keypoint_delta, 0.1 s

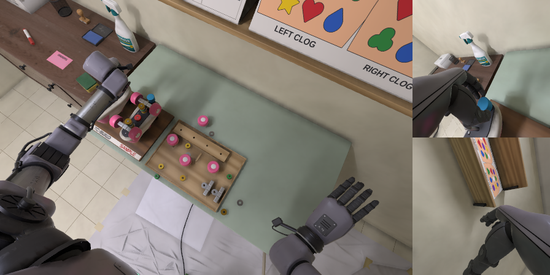R 368 570 44, 82 44 36, 18 -80 57, 96, tips 15 -12 123, 26 105 124, 5 106 125, -16 106 122, -40 102 103. L -351 701 532, 2 100 0, 37 -1 -93, 32, tips 15 -23 124, 23 -70 125, 5 -71 125, -12 -42 56, -28 -40 50. Base. Head 33 69. Camera 869, 0 93 36, 100 0 0

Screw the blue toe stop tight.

R500500500500500501500500501i500500500m500500500r500500500 L500500500520500510476500491t500501500i500500500m500500500r500501505l500501504 B500500500 E499500
